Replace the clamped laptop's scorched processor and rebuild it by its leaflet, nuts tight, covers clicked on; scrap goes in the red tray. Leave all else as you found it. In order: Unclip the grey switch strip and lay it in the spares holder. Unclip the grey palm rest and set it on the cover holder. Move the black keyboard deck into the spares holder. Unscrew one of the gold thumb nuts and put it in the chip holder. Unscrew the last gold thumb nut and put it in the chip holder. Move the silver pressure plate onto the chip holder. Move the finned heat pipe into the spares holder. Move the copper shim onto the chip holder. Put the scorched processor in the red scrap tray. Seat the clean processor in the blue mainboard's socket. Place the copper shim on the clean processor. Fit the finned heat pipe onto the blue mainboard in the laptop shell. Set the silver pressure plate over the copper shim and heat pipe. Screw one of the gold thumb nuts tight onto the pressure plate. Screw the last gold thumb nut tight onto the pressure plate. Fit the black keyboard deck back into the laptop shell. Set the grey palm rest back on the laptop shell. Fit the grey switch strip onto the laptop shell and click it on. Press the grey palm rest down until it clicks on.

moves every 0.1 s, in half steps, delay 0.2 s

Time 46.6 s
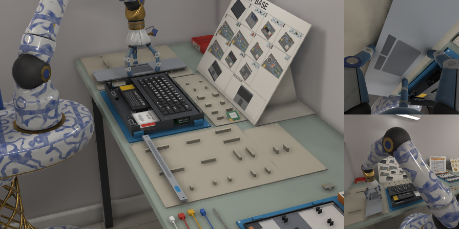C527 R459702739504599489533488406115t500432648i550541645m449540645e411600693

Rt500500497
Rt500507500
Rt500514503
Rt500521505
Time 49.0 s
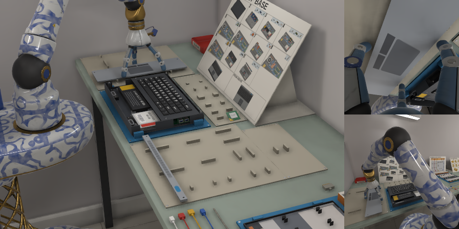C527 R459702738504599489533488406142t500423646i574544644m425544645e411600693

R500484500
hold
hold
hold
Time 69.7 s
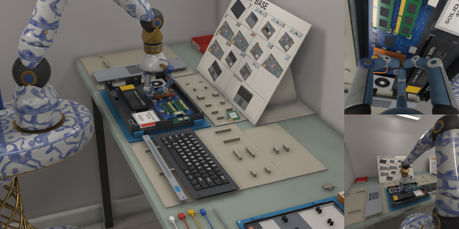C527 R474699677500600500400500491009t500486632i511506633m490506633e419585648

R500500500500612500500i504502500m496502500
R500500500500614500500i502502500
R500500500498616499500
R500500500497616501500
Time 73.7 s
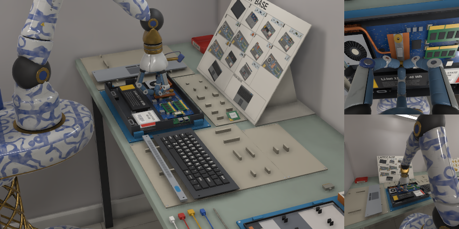C527 R474700677500600500472500404009t500487632i510506632m489506632e413586667

R497502501502386501500e504500488
R497502501500386500500
R498502499499386502500
R498502499501386503500
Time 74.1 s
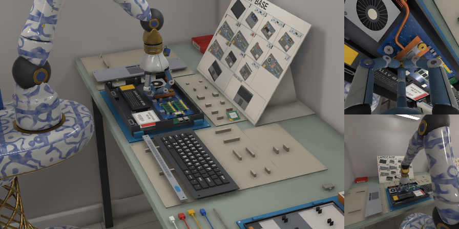C527 R474699677500600500563500422009t500487632i510506632m489506632e414586663

R498502499501386503500
R498502499500386500500
R498502499500386500500t500503498i494496496
R498502499501386503500
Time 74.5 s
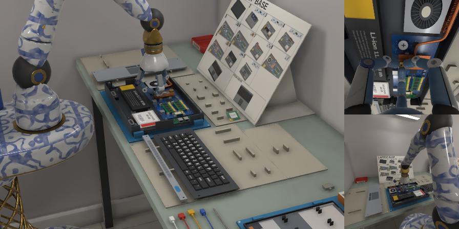C527 R474699677500600500600500496009t500487632i510506633m489507632e415585660

R498502499501386503500m506497496
R498502499500386500500
R498502499500386500500t500505497i493495495m507496495
R498502499502386501500i492494494m508495494
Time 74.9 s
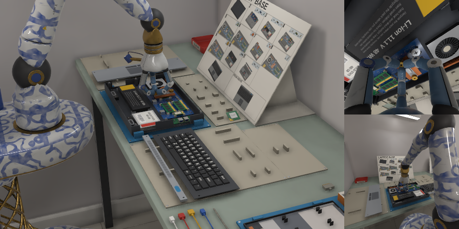C527 R474699677500600500568500573009t500487632i510507632m489506632e416585656

R499502497502386501500
R499502497500386500500t500506496i491493493m510495493
R501502498500386500500
R500502500500386500500t500507495i489493492m511494492
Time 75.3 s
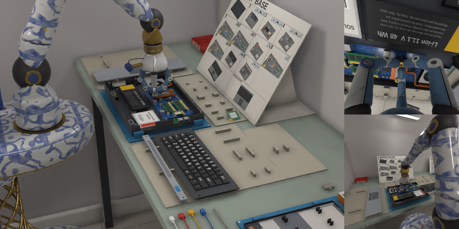C527 R474699677500600500490500600009t500487632i510507632m489506632e417585653

R500502500500386500500e504500491
R500502500500386500500t500508495i488492491m512493491
R500500500502386501500
R500500500502394501500t500509494i487491490m513493490
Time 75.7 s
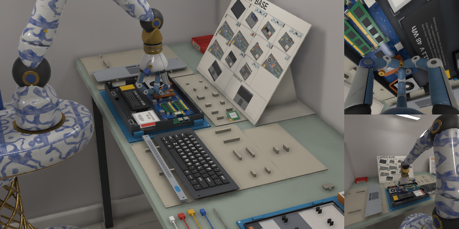C527 R474700677500600500425500566009t500487632i510506632m489506632e418585650

R500502500501432498500
hold
R500502500500496500500
hold
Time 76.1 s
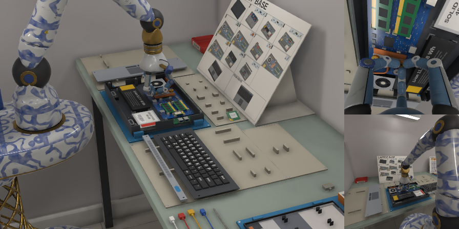C527 R474700677500600500400500490009t500487632i510506633m490506633e419585648

hold
R500500500t500507495i490493492m510494492
R502500501500506500500t500502499i496498498m504498498
R502500501500518500500t500499500i501500500m499500500
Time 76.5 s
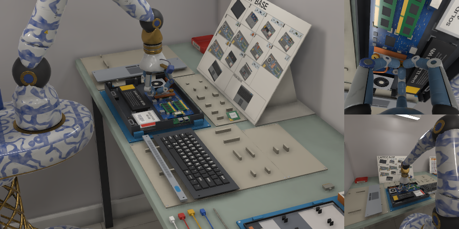C527 R474700677500600500401500488009t500487632i510506633m490506633e419585647

R500500500500536500500t500498500i501501500m499501500
R500500500500570500500t500497500i502501500m498501500
R500500500500600500500t500497500i503502500m497501500
R500500500500614500500t500497500i504502500m496502500
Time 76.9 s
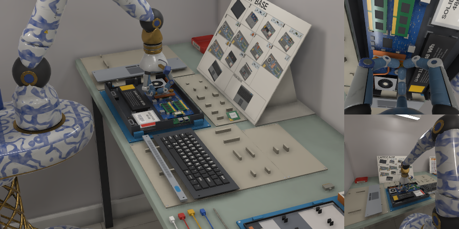C527 R474699677500600500400500508011t500486632i511507633m489507633e419585648

R500500500499616502500
R500500500499614502500
R500502500500614500500m499500500
R500500500498616499500
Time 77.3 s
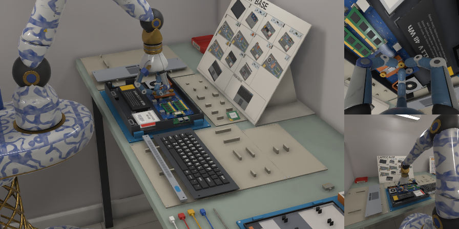C527 R474699677500600500440500580019t500482632i515509633m485509633e418585651

R500500500497616501500
R500500500500616500500
R501500498500614500500
R500500500500614500500
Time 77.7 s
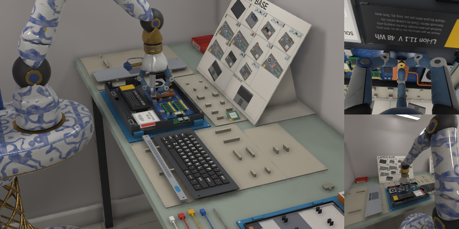C527 R474700677500600500521500598019t500482632i515509633m485509633e417585654

R500500500498616499500
R500500500498616499500
R500500500500616500500
R500500500500614500500
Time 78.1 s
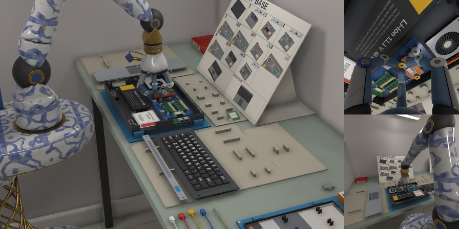C527 R474700677500600500588500547019t500482632i515509633m485509633e416585657

R500500500498614499500
R500498500498614499500
R500498500499616497500
R500500500501616498500
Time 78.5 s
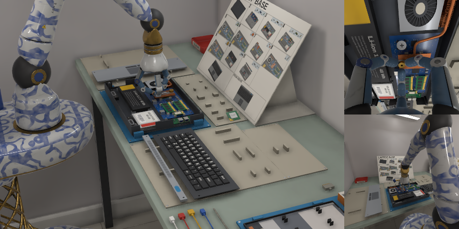C527 R474700677500600500593500464019t500482632i515509633m485509633e415586660

R498500499500616500500
R501500498498616499500
R500500500498614499500
R500500500499614497500
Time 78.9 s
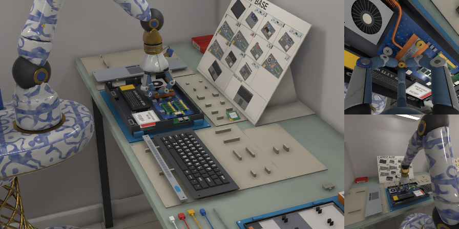C527 R474699677500600500533500405019t500482632i515509633m485509633e414586664

R500500500499616497500
R500500500500616500500
R500500500500606500500
R500500500498566499500
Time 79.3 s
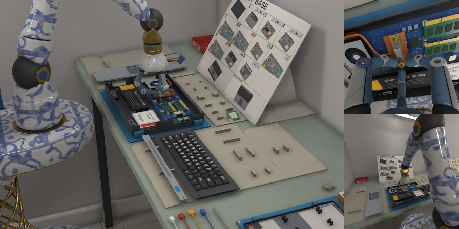C527 R474700677500600500459500409019t500482632i515509633m485509633e412587668

R498498499498524499500
hold
hold
Rt500503501i497499500m502499500
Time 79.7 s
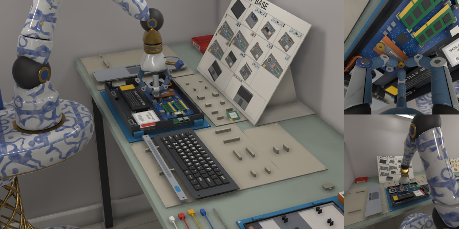C527 R474699677500600500419500441019t500482632i515509633m485509633e411587671

Rt500505501i496498500m504497500
R500500500500496500500t500505500i496497500
R500500500500490500500t500505500i496497500m504497500
R500500500500476500500t500499500i496497500m505498500
R500500500500458500500i498499500m500500499
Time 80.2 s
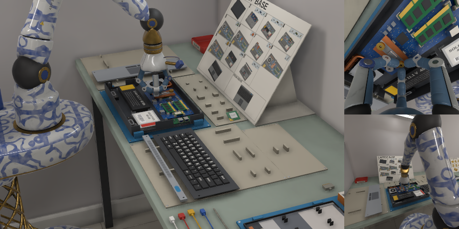C527 R474699677500600500420500440012t500486633i512507633m488507633e411587671

R500502500502428501500t500504497i495497496m505498496
R500502500502400501500m505498496
R500502500502386501500
R500502500499386502500
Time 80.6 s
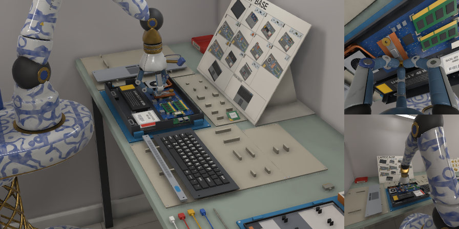C527 R474699677500600500444500417009t500486633i510507633m489506632e412587669

R500502500499386502500
R500502500502386501500
R500502500502386501500
R498502499501386503500
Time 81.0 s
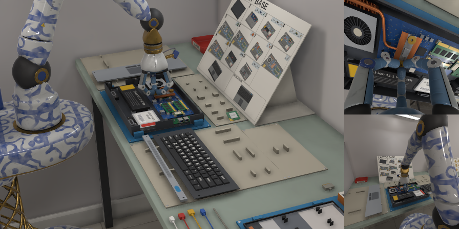C527 R474699677500600499525499403009t500487632i510507633m489506632e413586665

R498502499501386503500e504500491
R498502499500386500500
R498502499500386500500
R498502499501386503500
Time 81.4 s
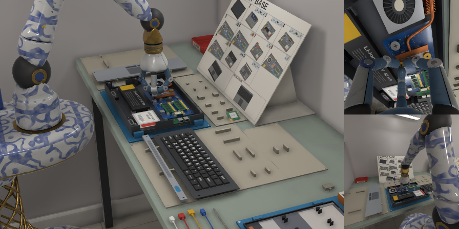C527 R474699677500600500589500455009t500487632i510507633m489506632e414586661

R498502499501386503500
R498502499502386501500
R498502499500386500500
R498502499500386500500
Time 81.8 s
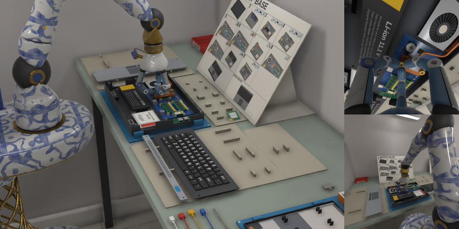C527 R474699677500600500593500538009t500487632i510507633m489506632e416585658

R498502499502386501500
R498502499502386501500
R498502499500386500500
R498502499500386500500
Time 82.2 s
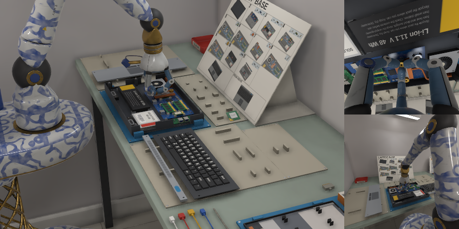C527 R474699677500600500532500595009t500487632i510507633m489506632e416585655

R500502500500386500500
R501502498500386500500
R500502500500386500500
R500502500500386500500
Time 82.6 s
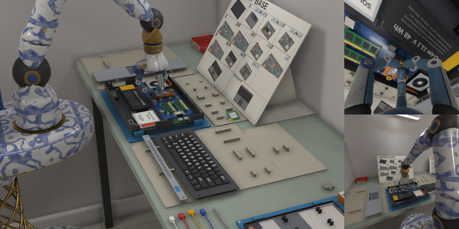C527 R474699677500600500459500591009t500487632i510507633m489506632e418585651

R500502500500386500500e504500491
R500500500500394500500
R500500500500432500500
hold
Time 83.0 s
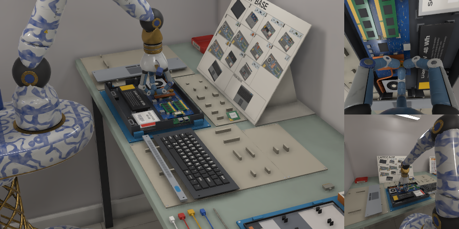C527 R474699677500600500402500519009t500487632i510507633m489506632e419585649

R500502500502496501500
Rm505498497
hold
Rt500502499i497497498m504498498
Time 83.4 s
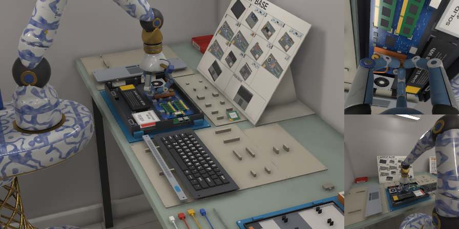C527 R474699677500600500401500489009t500487632i510507633m489506632e419585648

R500500500t500501499i499499499m501499499
R500500500500504500500t500499500i501500500m499500500
R500500500500518500500t500498500i501501500m499501500
R500500500500536500500t500497500i502501500m498501500
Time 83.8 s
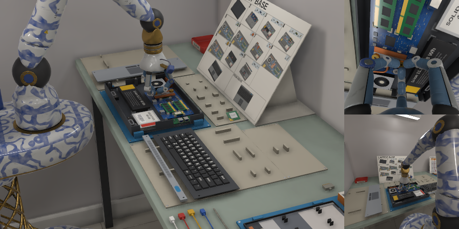C527 R474699677500600500401500488009t500487632i510507633m489506632e419585648

R502500501498568499500t500497500i503502500m497502500
R501500498498598499500t500497500i504502500m496502500
R500500500500612500500i503501500
R500500500499616502500
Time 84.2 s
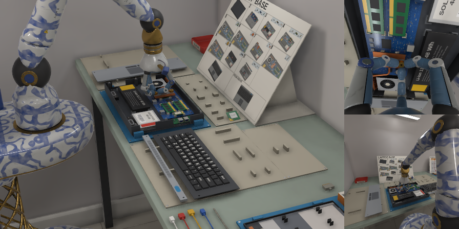C527 R474699677500600500402500517014t500484632i512508633m488507632e419585649

R500500500499616502500
R500500500500616500500
R500500500500616500500
R500500500497616501500
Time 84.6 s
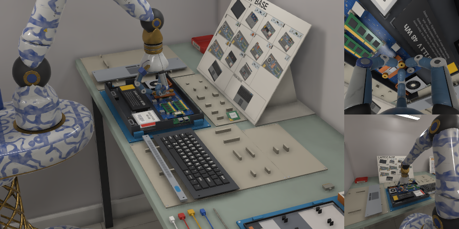C527 R474699677500600500448500586019t500482632i515509633m485509632e418585652

R500500500497614501500
R500500500498614499500
R500500500500616500500
R500500500500616500500
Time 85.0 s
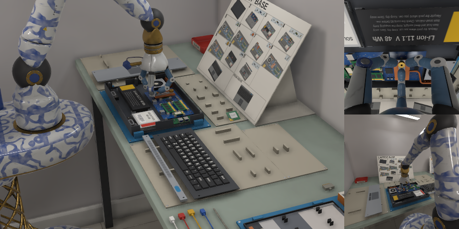C527 R474699677500600500531501595019t500482632i515509633m485509632e417585655

R500500500498614499500
R498500499498614499500
R500500500501616498500
R501500498501616498500
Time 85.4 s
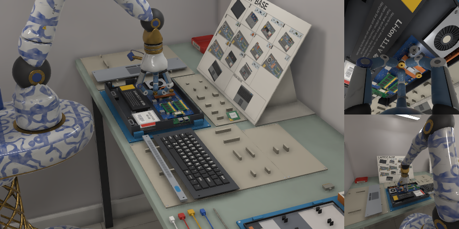C527 R474699677500600500593500538019t500482632i515509633m485509632e416585658

R500500500498616499500
R500498500498614499500
R500498500498614499500
R498500499500616500500
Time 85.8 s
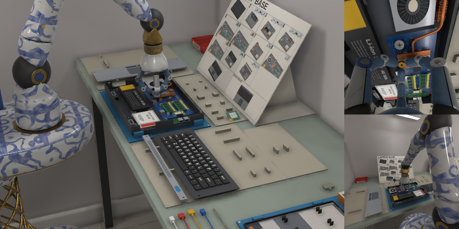C527 R474700677500600500589500454019t500482632i515509633m485509632e415586661

R500500500501616498500
R500500500499614497500
R500500500498614499500
R500500500498616499500
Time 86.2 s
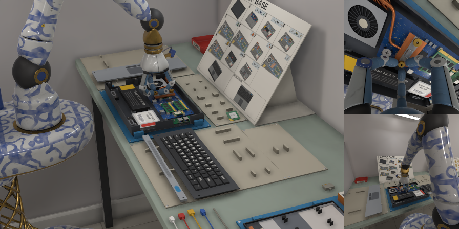C527 R474699677500600500522500403019t500482632i515509633m485509632e413586665

R500500500499616497500
R500500500499608497500
R500500500500566500500
R500498500500524500500
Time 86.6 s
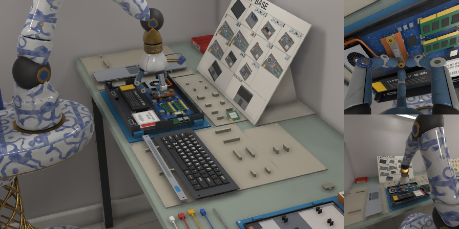C527 R474699677500600500441500420019t500482632i515509633m484509632e412587669

hold
hold
R500500500500498500500t500503500i498498500m502499500
Rt500505500i496497500m504498500
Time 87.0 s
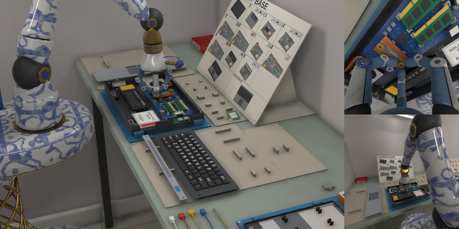C527 R474699677500600500419500441019t500482632i515509633m485509632e411587671

R500500500500496500500t500505500i496497500
R500500500500490500500t500504500i495497499m504498500
R500500500500476500500t500499500i495497499m504498500
R498500499500458500500t500499500i499500500m501500500
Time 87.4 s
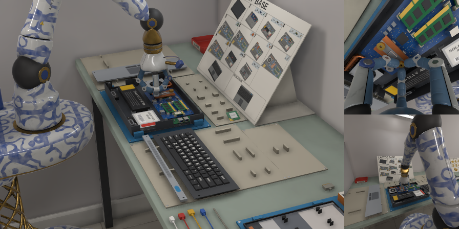C527 R474699677500600500420500440012t500486632i512507633m487507632e411587671

R500502500499426502500t500503498i496497497m505498497
R500502500501400503500
R500500500502388501500i496497496
R500500500502386501500
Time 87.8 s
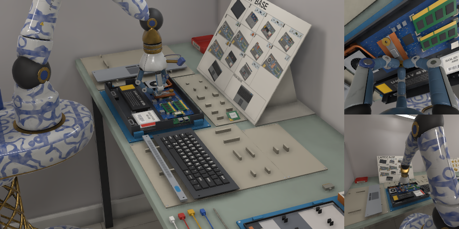C527 R474699677500600500444500417009t500486632i510506633m489506632e412587669

R500500500499386502500
R500502500499386502500i496496497
R498502499502386501500
R498502499502386501500
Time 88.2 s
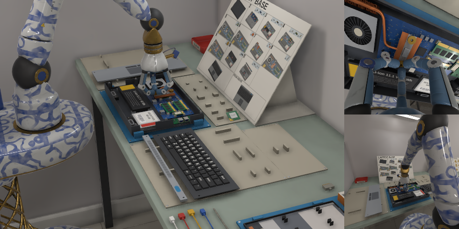C527 R474699677500600500525500403009t500487632i510507632m489506632e413586665

R498502499501386503500
R498502499501386503500
R498502499502386501500
R498502499500386500500
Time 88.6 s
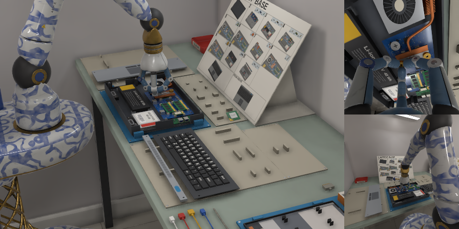C527 R474699677500600500590500455009t500487632i510507632m490507632e415585661

R498502499500386500500
R498502499501386503500
R498502499501386503500e504500493
R499502497500386500500
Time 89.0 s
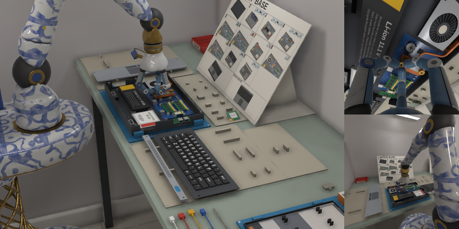C527 R474699677501600500592500538009t500487632i510507632m489507632e416585657

R499502497500386500500
R499502497502386501500t500503498m503496497
R501502498502386501500
R501502498500386500500
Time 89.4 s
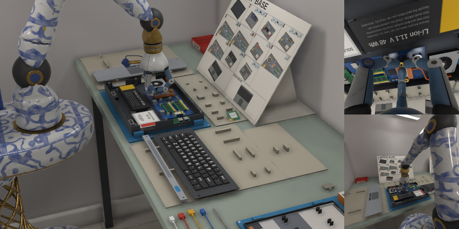C527 R474699677500600500532500595009t500487632i510507632m489507632e416585655

R501502498500386500500
R501500498500386500500
R501500498500386500500
R500500500502386501500
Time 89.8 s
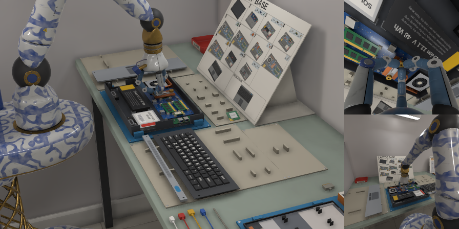C527 R474699677500600500449500586009t500487632i510507632m489506632e418585652

R502500501503386499500
R502500501501394498500t500504498i496495497m505497497
R502500501500434500500t500505497i495495496m506496496
R502500501500476500500i494494496
